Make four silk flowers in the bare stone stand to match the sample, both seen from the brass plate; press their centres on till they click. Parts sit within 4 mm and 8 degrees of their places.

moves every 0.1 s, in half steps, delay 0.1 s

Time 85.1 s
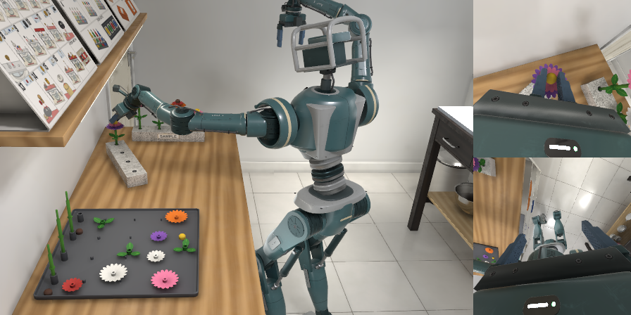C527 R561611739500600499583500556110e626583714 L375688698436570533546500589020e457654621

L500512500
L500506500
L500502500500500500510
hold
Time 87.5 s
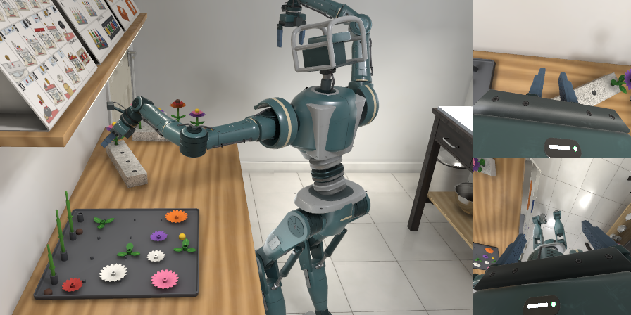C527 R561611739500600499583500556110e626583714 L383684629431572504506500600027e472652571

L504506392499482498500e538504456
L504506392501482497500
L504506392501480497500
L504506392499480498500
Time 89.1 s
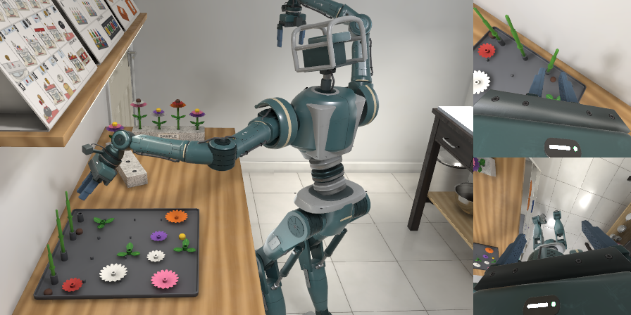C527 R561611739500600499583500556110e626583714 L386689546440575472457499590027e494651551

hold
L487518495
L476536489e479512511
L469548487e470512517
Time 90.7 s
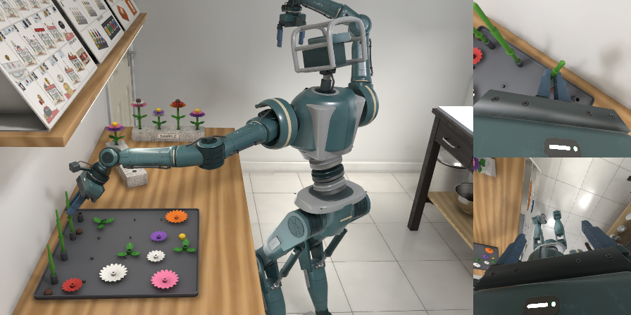C527 R561611739500600499583500556110e626583714 L376701542440575471457500590008e485654557

L500496500
L500478500
L500458500
L501452502
L501454508500502500500
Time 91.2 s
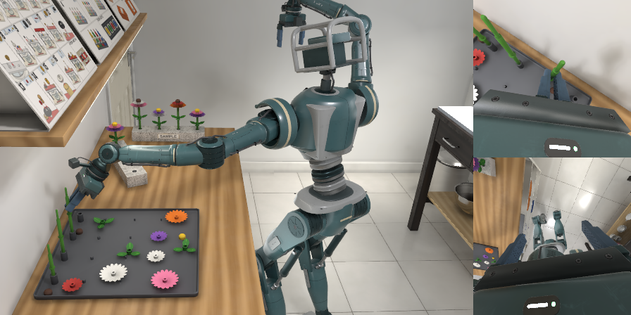C527 R561611739500600499583500556110e626583714 L376697542440575472457500590008e485654557

L503462533500506500500
L507470562500510500500
L509480588500514500500e508502492
L510486600500516500500e505506496
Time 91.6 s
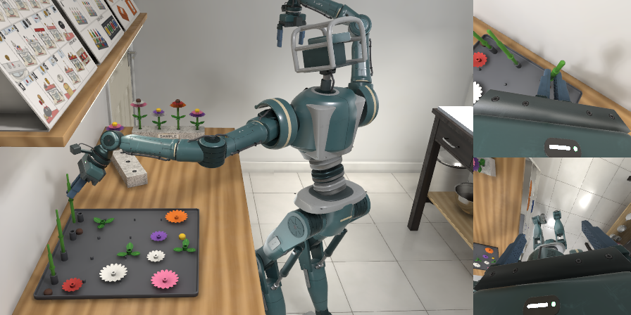C527 R561611739500600499583500556110e626583714 L377688549439575474461500592008e486652556

L510490606500518500500
L511492608500520500500
L512496610500520500500
L511496608500518500500
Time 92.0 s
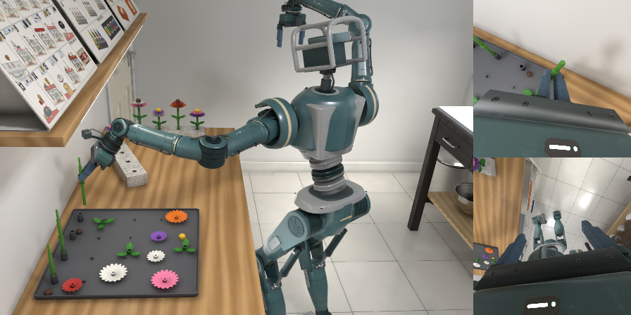C527 R561611739500600499583500556110e626583714 L380686571436574482474501596008e486652556

L510496606502518499500
L511496608502518499500
L513496607500518500500
L513496607500518500500e470506526
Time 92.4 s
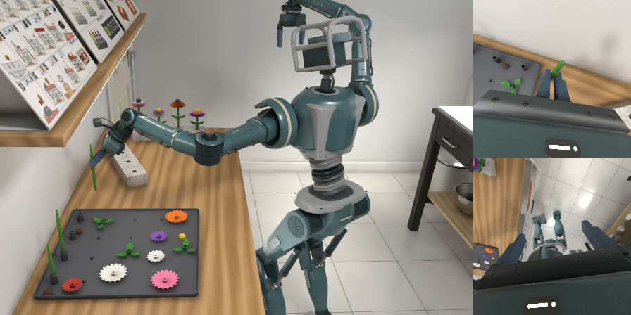C527 R561611739500600499583500556110e626583714 L383685594434575491487500599008e483651559

L511496608500518500500
L511494608500520500500
L511496608500520500500
L512496610502518499500
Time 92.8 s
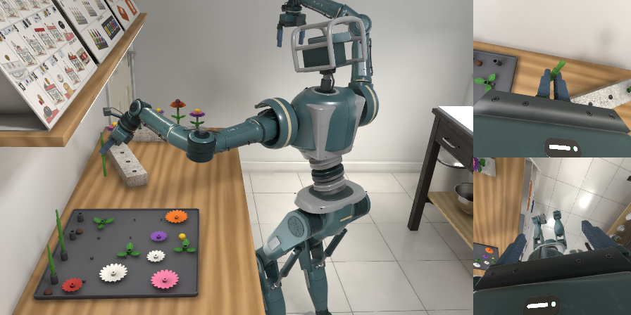C527 R561611739500600499583500556110e626583714 L386684618433575500500501600008e476652566

L513496607500518500500
L513496607500518500500
L510496606500518500500
L511500608500520500500
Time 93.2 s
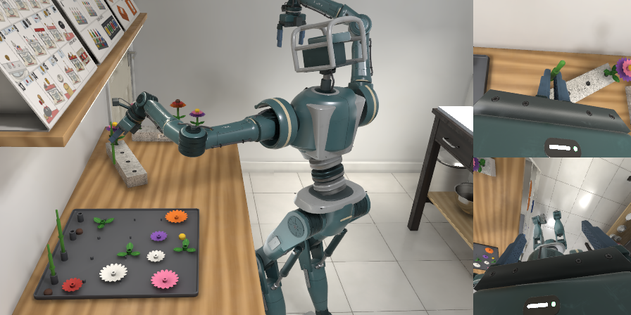C527 R561611739500600499583500556110e626583714 L389683641434575509514501599008e469652575

L513506607500520500500
L513508607500518500500
L512510606500518500500
L510514602501518502500e478498561
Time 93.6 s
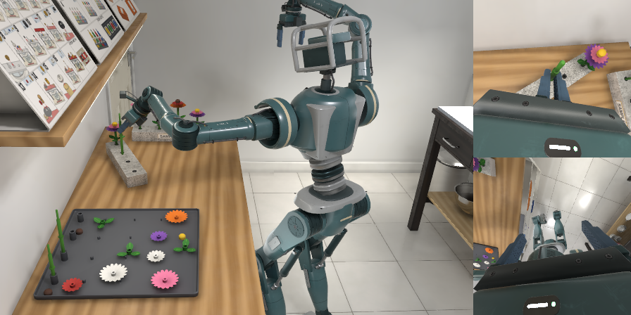C527 R561611739500600499583500556110e626583714 L391684664436575518528501596008e462653588

L508514581503514501500
L505510554502510499500
L505506526
hold
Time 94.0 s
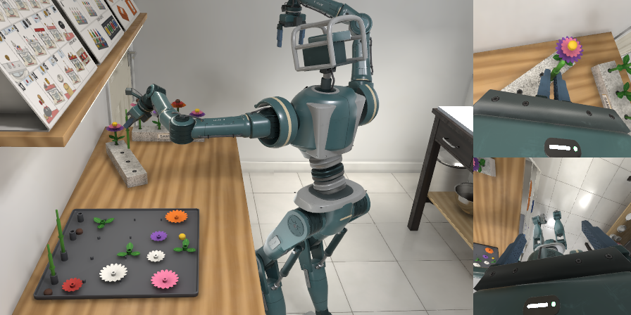C527 R561611739500600499583500556110e627582715 L393687682438575525538500593008e459653600

hold
hold
L484500492
L468502481
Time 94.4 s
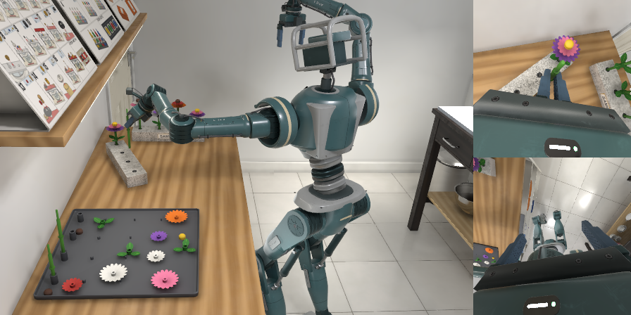C527 R561611739500600499583500556110e627582715 L393687682439575525538500592008e459653600

L465506478
L470510480
L482512488
L496514495
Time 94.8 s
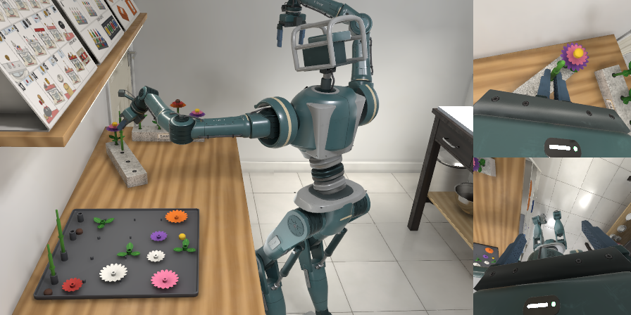C527 R561611739500600499583500556110e627582715 L386688678439575526538500592008e459654600

L499516498
L500520500
L500528500
L500536500
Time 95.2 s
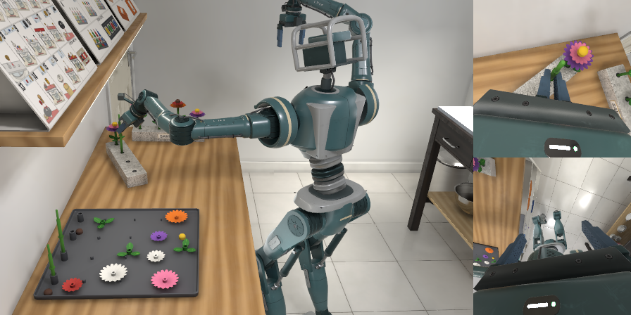C527 R561611739500600499583500556110e627582715 L386692678439575525538500592008e459654599

L500534500
L500528500
L500518500
hold
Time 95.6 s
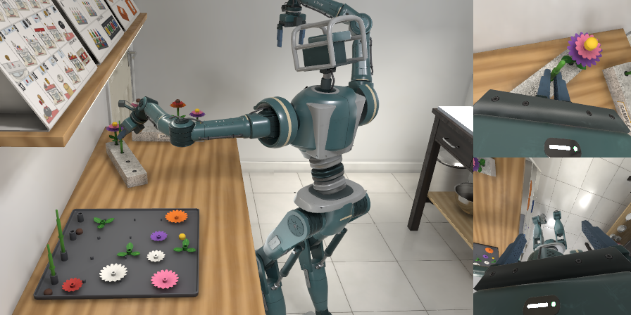C527 R561611739500600499583500556110e627582715 L386699678439575525538500592008e459656599

hold
L500502500500500500517
hold
hold
hold
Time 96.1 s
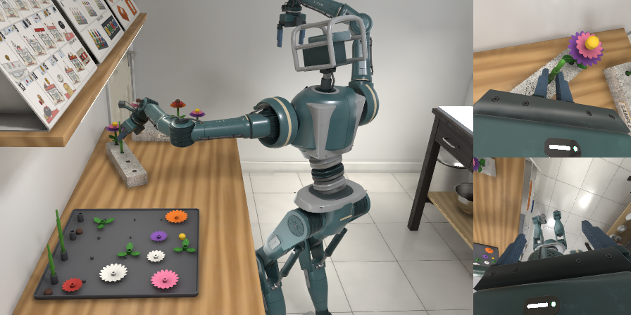C527 R561611739500600499583500556110e627582715 L386699678439575525538500592020e459656599

hold
hold
L507494497
L522482491
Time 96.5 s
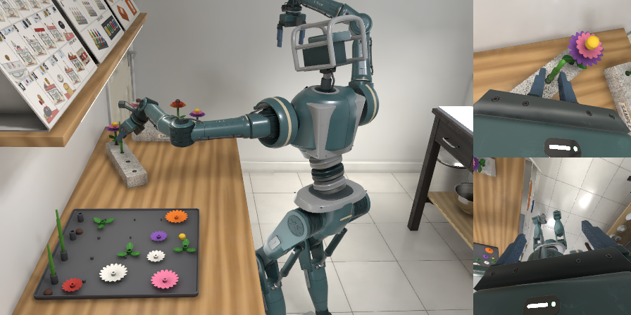C527 R561611739500600499583500556110e627582715 L386699678439575525538500592025e459656599

L532478478
L536482463499498498500
L535494440498494496500
L534506416498492494500
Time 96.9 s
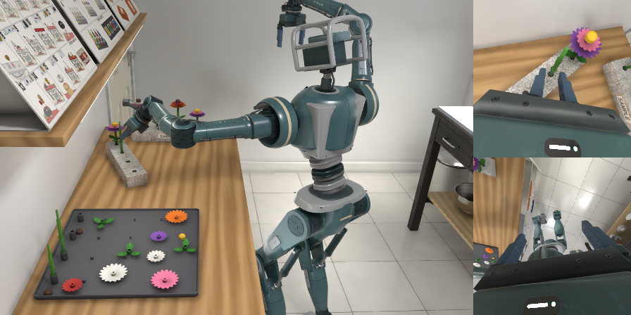C527 R561611739500600499583500556110e627582715 L392696673439575525538500593025e461655593

L530514401497492493500
L521518396496492491500e541492426
L514518394496492491500e542494430
L510518394497492493500e543494436
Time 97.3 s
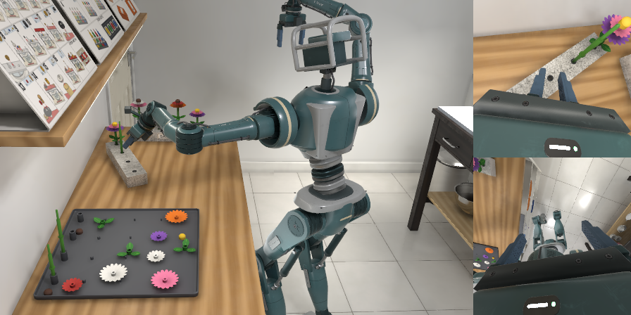C527 R561611739500600499583500556110e627583714 L398698653441578520532500595025e468653577

L507516393499492492500e544492440
L505518394499490492500e547492446
L504518392499490492500e545494453
L504518392497492493500
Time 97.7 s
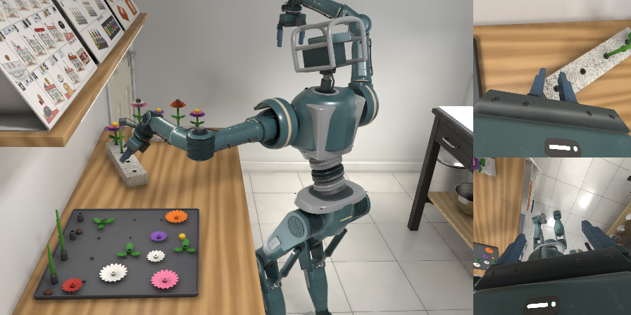C527 R561610739500600499583500556110e626583714 L400701630444582515526500597025e478651564

L504516392497492493500
L504518392499490492500
L505518394499490492500
L504516392499492492500
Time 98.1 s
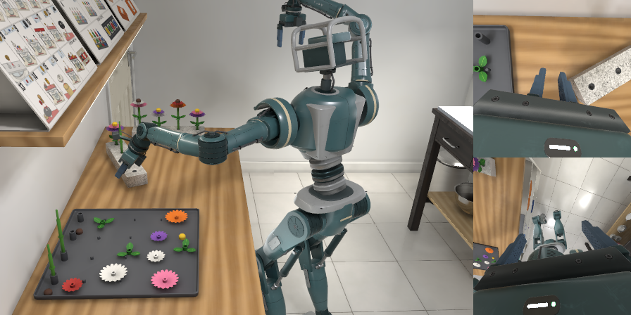C527 R561611739500600499583500556110e626583714 L400705607448585510519500598025e488649555

L504516392499492492500e536504476
L504516392499490492500
L503518394499490492497
L505518394499492492500
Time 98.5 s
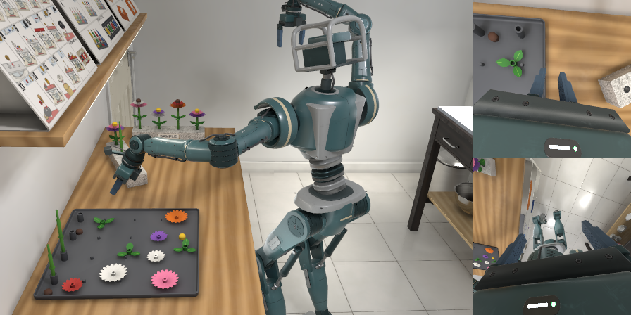C527 R561611739500600499583500556110e626583714 L401709584453588507513500599025e495649550

L507514408498494494500
L504510433498494496500
L503506460e507506497
L501502482e506506498
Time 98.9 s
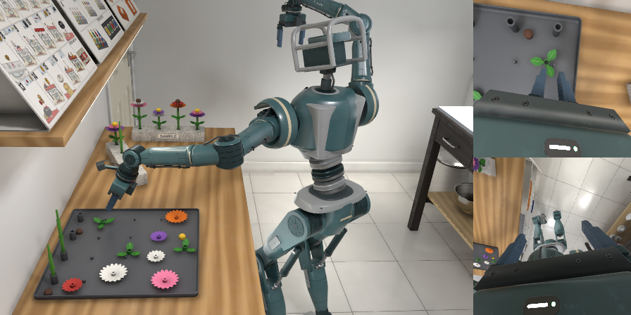C527 R561611739500600499583500556110e626583714 L402712565456590504508500600022e499649548

L500500496e504504498
hold
hold
L486512502
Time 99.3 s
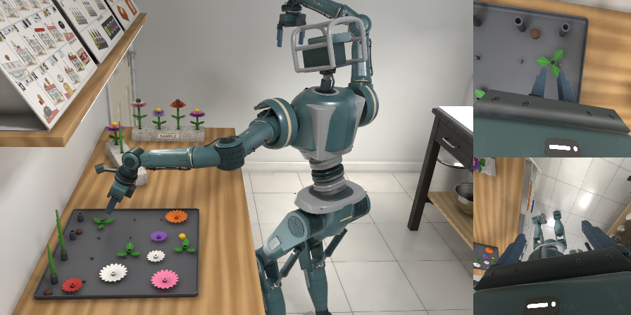C527 R561611739500600499583500556110e626583714 L402712563456590503507500600022e499650548

L473526503
L465538504
L466542501
L477536501
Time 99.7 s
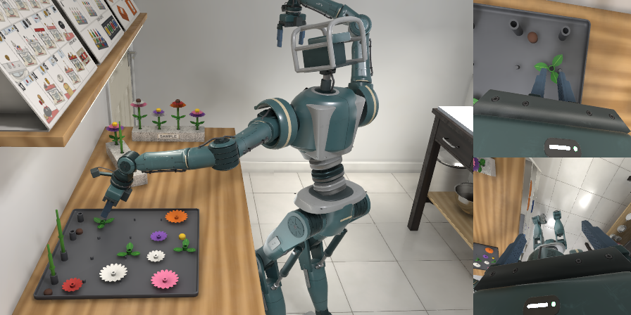C527 R561611739500600499583500556110e626583714 L397717563457590503507500600022e494651551

L489528500
L497516499
hold
L500500500
